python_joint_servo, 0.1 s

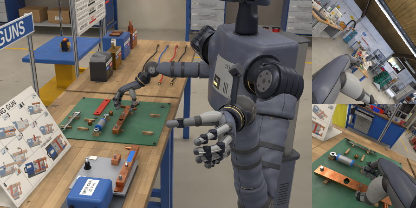R joints -46 36 48 106 67 -45 5, 310 -576 71, 23 20 -95, 86 -51 9, 46, tips 15 16 124, 21 77 125, 4 77 125, -12 78 122, -27 79 109. L joints 20 21 31 141 -6 -74 94, 462 489 501, 100 7 4, 8 -99 -11, 96, tips 15 12 123, 21 -106 124, 4 -106 125, -13 -107 122, -28 -104 102. Torso joints 775. Base. Camera 737 1124 872, -30 -86 -41, -95 33 -1
right.servo_j([-0.797, 0.630, 0.835, 1.845, 1.167, -0.792, 0.095])
right.gripper.move(0.046)
right.move_thumb(0.015, 0.016, 0.124)
right.move_index(0.021, 0.077, 0.125)
right.move_middle(0.004, 0.077, 0.125)
right.move_ring(-0.012, 0.078, 0.122)
right.move_little(-0.027, 0.079, 0.109)
left.servo_j([0.356, 0.368, 0.533, 2.454, -0.104, -1.296, 1.639])
left.gripper.move(0.096)
left.move_thumb(0.015, 0.012, 0.123)
left.move_index(0.021, -0.106, 0.124)
left.move_middle(0.004, -0.106, 0.125)
left.move_ring(-0.013, -0.107, 0.122)
left.move_little(-0.028, -0.104, 0.102)
torso.move(0.775)
base.move(0.000, 0.000, 0.000)

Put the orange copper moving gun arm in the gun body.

right.servo_j([-0.785, 0.629, 0.818, 1.835, 1.159, -0.783, 0.093])
right.move_index(0.021, 0.078, 0.125)
right.move_middle(0.004, 0.078, 0.125)
right.move_ring(-0.012, 0.077, 0.122)
right.move_little(-0.027, 0.080, 0.109)
